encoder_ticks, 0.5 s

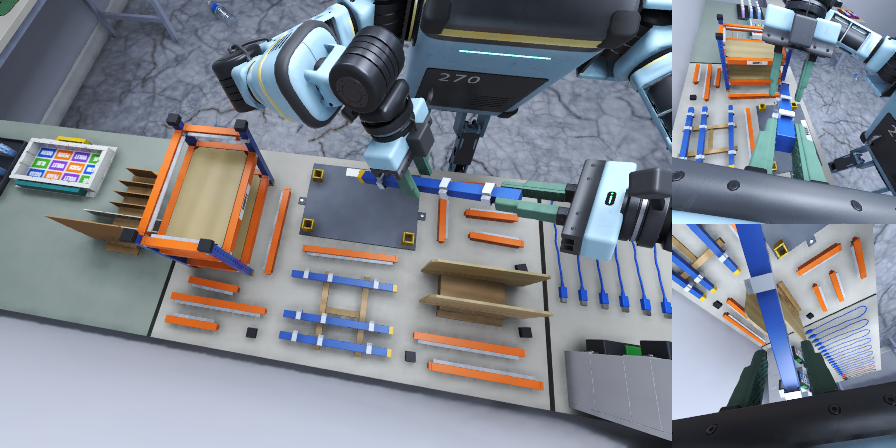R joints 115 46 -58 112 -74 89 -1, 456 -140 374, 16 48 -86, -95 32 0, 38. L joints 110 19 -53 78 -57 82 -43, 496 -23 433, -28 -82 -50, -95 32 0, 18. Torso joints 436. Base. Camera 714 -211 834, -33 -10 -94, -18 98 -5
3358,2576,1383,3318,1201,3064,2031,38,3298,2265,1447,2935,1399,2986,1559,18,436,0,0,2048

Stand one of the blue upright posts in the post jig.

3388,2596,1356,3261,1222,3122,2250,38,3368,2261,1360,3067,1337,2997,1750,0,436,0,0,2048
